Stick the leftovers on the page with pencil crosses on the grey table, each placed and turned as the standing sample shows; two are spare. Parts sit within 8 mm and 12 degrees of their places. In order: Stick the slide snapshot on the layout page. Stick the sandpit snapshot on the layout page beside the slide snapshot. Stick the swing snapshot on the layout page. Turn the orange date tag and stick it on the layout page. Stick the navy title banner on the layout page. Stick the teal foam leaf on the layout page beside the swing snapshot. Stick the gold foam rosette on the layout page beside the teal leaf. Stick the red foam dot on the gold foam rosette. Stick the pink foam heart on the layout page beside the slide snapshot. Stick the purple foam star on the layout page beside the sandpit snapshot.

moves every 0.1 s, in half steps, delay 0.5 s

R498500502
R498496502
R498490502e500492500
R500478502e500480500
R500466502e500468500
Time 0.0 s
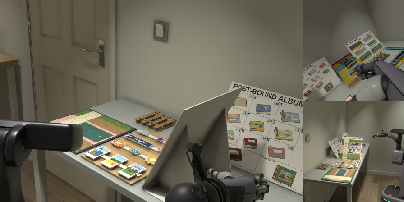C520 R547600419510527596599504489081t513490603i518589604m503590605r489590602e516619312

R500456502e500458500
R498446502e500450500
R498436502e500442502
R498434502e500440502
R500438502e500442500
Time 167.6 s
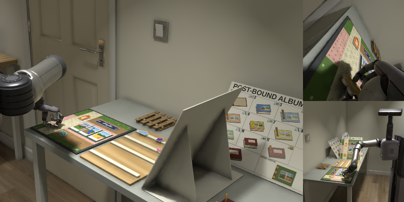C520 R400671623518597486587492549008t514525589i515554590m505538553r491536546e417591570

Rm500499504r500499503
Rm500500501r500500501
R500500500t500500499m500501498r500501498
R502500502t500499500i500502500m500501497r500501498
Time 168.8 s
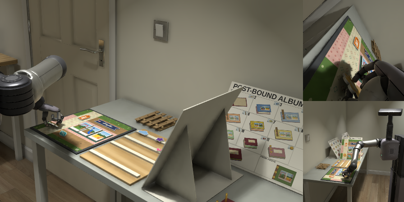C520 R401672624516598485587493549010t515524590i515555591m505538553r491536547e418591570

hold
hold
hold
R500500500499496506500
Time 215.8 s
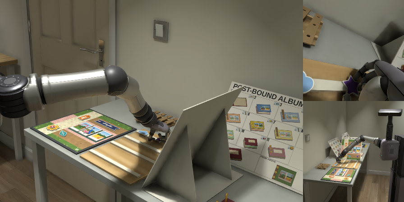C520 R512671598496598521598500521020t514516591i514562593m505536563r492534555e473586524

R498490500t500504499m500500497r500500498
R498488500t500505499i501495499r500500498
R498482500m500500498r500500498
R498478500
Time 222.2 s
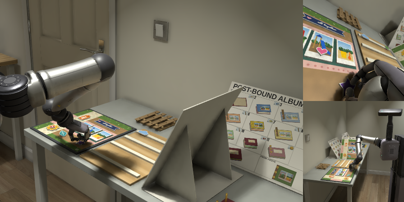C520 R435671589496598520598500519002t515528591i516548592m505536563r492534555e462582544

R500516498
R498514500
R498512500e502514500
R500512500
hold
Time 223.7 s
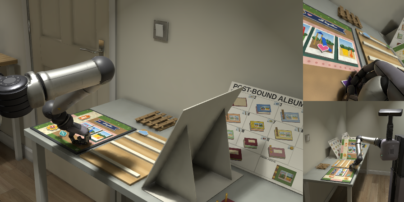C520 R435674589496598520598500519000t515533588i516546589m505537560r492534554e462584544

R556416493516502503500t497485503i498515502m500500502r500500503
R579416491520504503500t497479502i497521501m500501503r500500505
R593422487522504504500t499483501i498517500m500500504
R604434487522504504500t500488501e547502360
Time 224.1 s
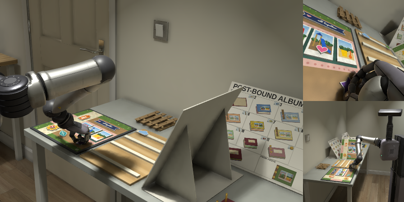C520 R435670589496598521598500519000t515534588i516545590m506537557r492534551e463581542

R607442487522504504500t500495500e540522357
R603452489520504503500t500497499
R593462489518504501500t500499499
R576472492514502500500
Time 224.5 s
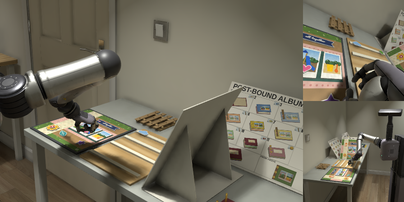C520 R445657589495595529598500518018t512519591i514562592m506537559r492534554e471574525

R558480493510502500500
R535488496
R516494499504502501500
hold
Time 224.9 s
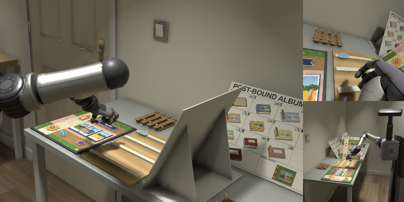C520 R463647587493591541599501516029t513511591i513568591m506537562r492534556e476579503

hold
hold
hold
hold
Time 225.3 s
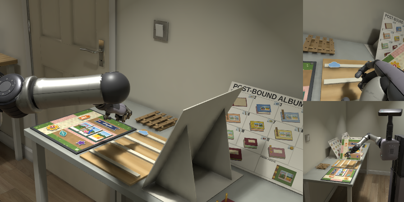C520 R472644586493589546599500515029t513511591i513568591m506537562r492534556e477582495

hold
hold
hold
hold
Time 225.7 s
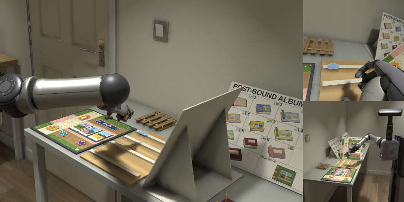C520 R473644586493588547599500514029t513511591i513568591m506537562r492534556e477583494

hold
hold
hold
hold
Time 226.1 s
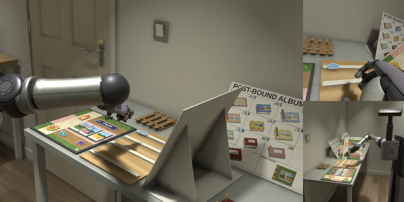C520 R473644586493588547599500514029t513511591i513568591m506537562r492534556e477583494

hold
hold
hold
hold
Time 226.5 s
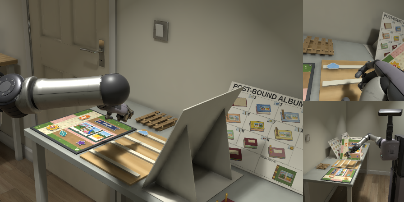C520 R473644586493588547599500514029t513511591i513568591m506537562r492534556e477583494

done
